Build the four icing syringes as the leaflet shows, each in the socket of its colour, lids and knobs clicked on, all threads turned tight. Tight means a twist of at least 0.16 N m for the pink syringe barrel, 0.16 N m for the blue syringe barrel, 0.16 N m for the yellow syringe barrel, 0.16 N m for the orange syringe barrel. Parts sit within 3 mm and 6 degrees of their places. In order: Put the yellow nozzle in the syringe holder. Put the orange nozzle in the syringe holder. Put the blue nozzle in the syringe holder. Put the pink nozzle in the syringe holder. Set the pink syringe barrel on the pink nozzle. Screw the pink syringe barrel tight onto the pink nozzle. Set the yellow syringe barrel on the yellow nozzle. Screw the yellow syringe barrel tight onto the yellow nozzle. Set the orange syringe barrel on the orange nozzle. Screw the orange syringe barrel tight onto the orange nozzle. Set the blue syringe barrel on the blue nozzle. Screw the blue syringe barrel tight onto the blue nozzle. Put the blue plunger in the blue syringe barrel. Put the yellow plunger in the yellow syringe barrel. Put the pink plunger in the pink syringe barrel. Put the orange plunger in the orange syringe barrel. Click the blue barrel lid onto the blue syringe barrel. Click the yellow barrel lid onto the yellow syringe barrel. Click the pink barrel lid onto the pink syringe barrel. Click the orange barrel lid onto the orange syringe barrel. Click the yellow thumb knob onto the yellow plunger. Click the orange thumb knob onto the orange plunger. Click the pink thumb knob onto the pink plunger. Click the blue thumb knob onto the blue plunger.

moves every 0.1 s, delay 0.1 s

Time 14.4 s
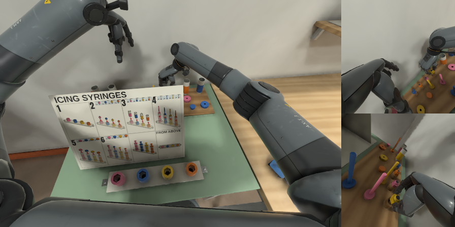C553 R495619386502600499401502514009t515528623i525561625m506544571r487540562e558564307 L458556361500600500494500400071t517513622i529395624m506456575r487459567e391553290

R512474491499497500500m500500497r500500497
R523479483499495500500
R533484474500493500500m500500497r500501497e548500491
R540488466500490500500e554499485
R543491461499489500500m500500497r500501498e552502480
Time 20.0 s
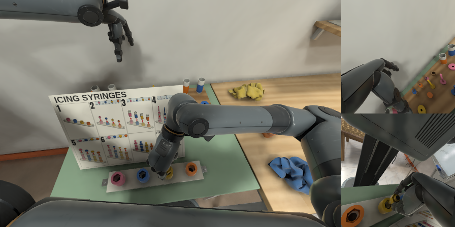C553 R496614276502600499440500420009t516528624i525561625m506545564r486543556e595573292 L458556361500600500494500400071t517513622i529395624m506456575r487459567e396503269

R501509503499496500500 L501503503500505500500t500489502i498516502
R501514503 L502506506500510500500t500488501i499513500
R500516502499498500500 L502509509500514500500t500488500i499509499
R500514500 L503511512500519500500t500490500i499510500
R500510500t505517495i498483493 L504513515500523500500t500489500i499512500
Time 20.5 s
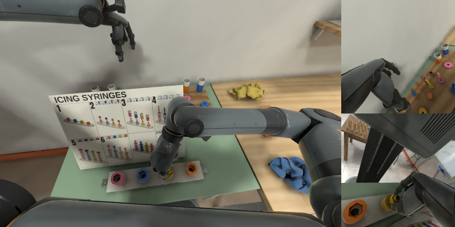C553 R497621277502600497444499417009t516528624i525561625m506545564r486543556e594576291 L459560365499600500473499404044t517496624i527415625m506456575r487459567e395505272

R500506500 L504516517500526500500t500488500i499512500e505506515
R500504500t504513497i499487496 L505518518500528500500t500490500i500505500
Rt501504499i500496499 L505521518500528500500t500491500i500505500
Rt499499500i500501500 L505524518500528500500t500504500i500502500
Ri500501500 L504530516500525500500t500496499i499511498m500500498r500500499
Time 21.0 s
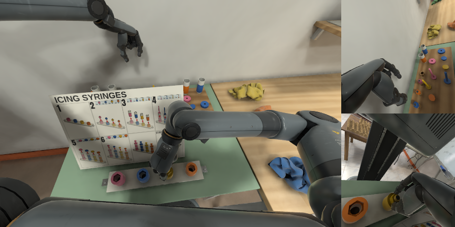C553 R497623277502600497444499417010t516527624i525562625m506545564r486543556e594577291 L462569374499600500433499426024t517482624i526427625m506456575r487459567e399512284

R501500500t500498500i500502500 L504536514500522500500t500499500i500501500m500500499r500501500
R501494500t500498500i500502500 L503541512501519500500t500495500e509523523
R501487501t501495500i501506500m500500502r500499502 L502544509501515500500t500494499i500502499r500500499e508523520
R506479503500501500500i501506500m500499505r500499505 L502546506500511500500t500497500i500498500m500500501r500499500e507523517
R513474506500503500500t501498500m500498507r500499505 L501547504500508500500e507523516
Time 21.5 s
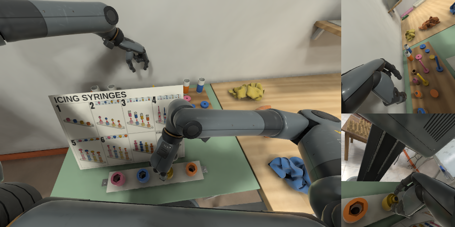C553 R498618278502600497444499417018t516522624i525569625m506545566r487542559e595574291 L463593381499600500410500456018t517478623i525432624m506456574r487460566e404525296

R526472513500506500500m500499507r500499506 L501544503500506500500r500500501e505523512
R538472519500508500500t500501500m500500506r500499505 L501538502t500501500e504519509
R546473523500509500500r500499504 L501530501501501500500e503514507
R549474524500510499500 L500523500501501500500e502510504
R551475525500511499500r500500501 L500516499
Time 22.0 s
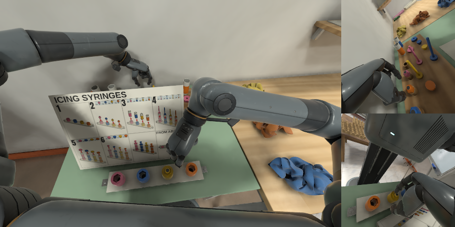C553 R518602288501600498432499427018t517522624i526570625m506544574r487540566e613562278 L464612382500600500407500462021t517479624i526428625m506456575r487460567e406534301

R551475526500511499500e528469460 L500510499
R551475526500511499500e521468463 L500506500
R552476527500511499500e515470465
R552476527500511500500 L500501500
R551476527500511500500
